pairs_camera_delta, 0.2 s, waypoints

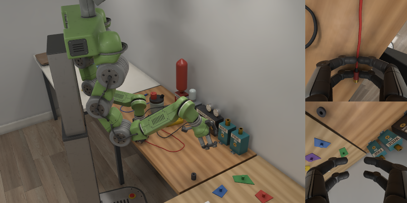R 277 179 1386, 59 61 53, 16 -73 66, 34, tips 19 -25 131, 18 25 131, -18 24 131, -18 -25 130. L -62 222 1727, 5 86 50, -55 44 -70, 0, tips 18 9 128, 18 -6 126, -18 -11 128, -18 12 127. Base. Camera 1061, -5 -86 -51

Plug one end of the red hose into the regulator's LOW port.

R: position x=-1 y=+0 z=+0 grip=+1 thumb thumb_x=+0 thumb_y=-1 thumb_z=+0 index index_x=+0 index_y=+0 index_z=+0 middle middle_x=+0 middle_y=+0 middle_z=+0 ring ring_x=+0 ring_y=+0 ring_z=+0 | L: position x=-1 y=-12 z=-8 rotation rx=+0.3 ry=-0.3 rz=+0.1 thumb thumb_x=+0 thumb_y=-19 thumb_z=-14 index index_x=+0 index_y=+26 index_z=-21 middle middle_x=+0 middle_y=+30 middle_z=-23 ring ring_x=+0 ring_y=-31 ring_z=-23 | base forward=+0 left=+0 turn_left=+0.0
